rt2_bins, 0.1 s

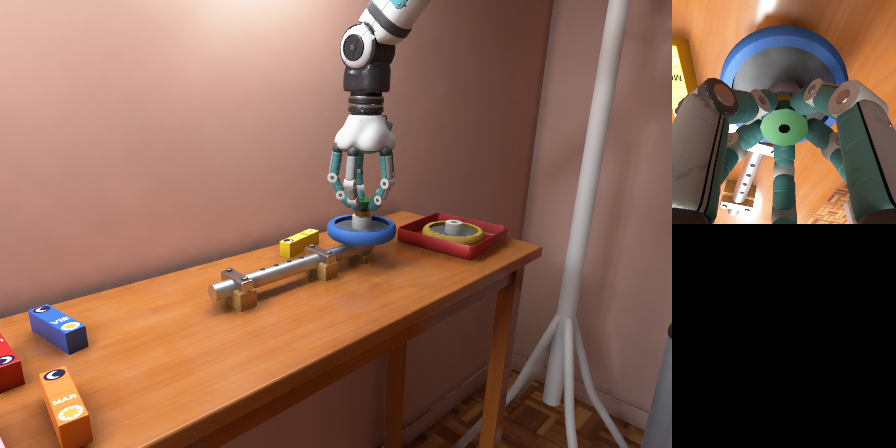R 700 0 113, 0 0 -100, -75 66 0, 29, tips 0 -22 146, 21 -7 146, 14 18 147, -13 18 147, -21 -7 146. Camera 226 644 311, 61 -74 -29, -77 -64 1

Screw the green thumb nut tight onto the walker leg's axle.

0 128 128 128 128 128 87 232 128 128 128 128 128 128 128 128 128 128 128 128 128 128 128
